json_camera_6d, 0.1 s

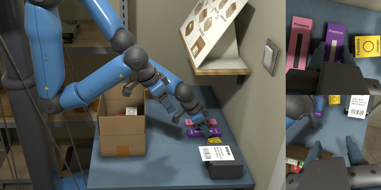R 82 31 1055, 46 64 62, 38 49 -78, 55. L 272 152 1296, 50 73 47, 4 53 -85, 38. Base. Camera 834, 1 -85 -53
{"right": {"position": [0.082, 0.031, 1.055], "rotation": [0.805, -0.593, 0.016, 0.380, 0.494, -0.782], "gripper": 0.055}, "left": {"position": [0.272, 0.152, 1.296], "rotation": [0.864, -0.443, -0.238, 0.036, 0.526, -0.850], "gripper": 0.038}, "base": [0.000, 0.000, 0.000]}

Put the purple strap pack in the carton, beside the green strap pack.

{"right": {"position": [0.094, 0.041, 1.059], "rotation": [0.810, -0.586, 0.024, 0.380, 0.493, -0.783], "gripper": 0.073}, "left": {"position": [0.260, 0.137, 1.287], "rotation": [0.851, -0.447, -0.276, 0.001, 0.527, -0.850], "gripper": 0.028}, "base": [0.000, 0.000, 0.000]}
